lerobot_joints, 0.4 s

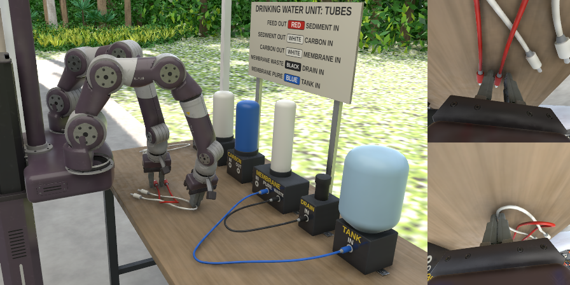R joints 14 22 54 85 43 35 -147, 389 -180 17, -3 42 -91, -100 -6 0, 6. L joints -44 31 36 98 -33 30 153, 324 20 16, 6 32 -95, -98 20 0, 26. Torso joints 670. Base. Camera -117 -1291 636, 43 84 -32, 89 -45 2
{"right_j1.pos": 14.0, "right_j2.pos": 22.4, "right_j3.pos": 53.6, "right_j4.pos": 84.8, "right_j5.pos": 43.4, "right_j6.pos": 35.4, "right_j7.pos": -146.9, "right_grip.pos": 6, "left_j1.pos": -43.8, "left_j2.pos": 30.6, "left_j3.pos": 36.4, "left_j4.pos": 97.8, "left_j5.pos": -33.1, "left_j6.pos": 29.9, "left_j7.pos": 153.4, "left_grip.pos": 27, "t1.pos": 669.6, "forward.pos": 0.0, "left.pos": 0.0, "turn_left.pos": 0.0}

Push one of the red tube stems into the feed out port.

{"right_j1.pos": 14.0, "right_j2.pos": 22.3, "right_j3.pos": 53.7, "right_j4.pos": 84.8, "right_j5.pos": 43.6, "right_j6.pos": 35.4, "right_j7.pos": -147.1, "right_grip.pos": 7, "left_j1.pos": -43.8, "left_j2.pos": 30.5, "left_j3.pos": 36.3, "left_j4.pos": 97.9, "left_j5.pos": -33.1, "left_j6.pos": 29.9, "left_j7.pos": 153.3, "left_grip.pos": 23, "t1.pos": 669.7, "forward.pos": 0.0, "left.pos": 0.2, "turn_left.pos": 0.0}
